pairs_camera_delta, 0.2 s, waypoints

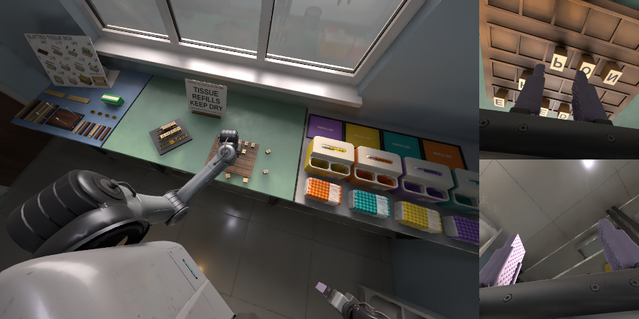R 346 527 603, 0 41 91, -71 -64 29, 94. L -31 -28 873, 6 30 95, -98 -16 11, 36. Base. Head 45 66. Camera 1653, 0 -41 -91

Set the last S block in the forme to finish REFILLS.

R: position x=+0 y=+0 z=-1 | L: position x=+106 y=+47 z=-20 rotation rx=-4.1 ry=-4.6 rz=-11.0 | head pan=-0.1 tilt=+0.0
